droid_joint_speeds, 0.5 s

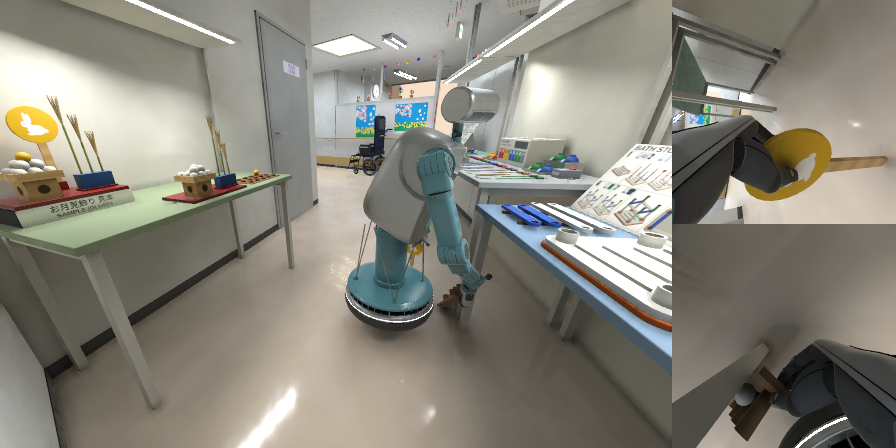R joints 46 6 -82 53 -130 36 -64, 356 61 250, -29 82 -49, 22 -44 -87, 7, tips 15 37 124, 20 60 124, 5 60 125. L joints -21 21 -4 75 -31 -58 104, 33 491 265, -49 13 -86, -26 -97 0, 3, tips 14 -37 124, 19 -55 125, 3 -55 126. Torso joints 19. Base. Camera 286 -1111 1036, -45 82 -37, 88 47 -1

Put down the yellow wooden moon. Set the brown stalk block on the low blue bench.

[0.00, 0.00, 0.00, 0.00, 0.00, 0.00, 0.00, 1.00, 0.000, 0.000, 0.000, 0.000, 0.000, 0.000, 0.000, 0.000, 0.000, 0.04, -0.02, -0.01, -0.07, -0.04, 0.03, 0.04, 1.00, 0.000, 0.000, 0.000, 0.000, 0.000, 0.000, 0.000, 0.000, 0.000, 0.000, 0.000, 0.000, 0.000]
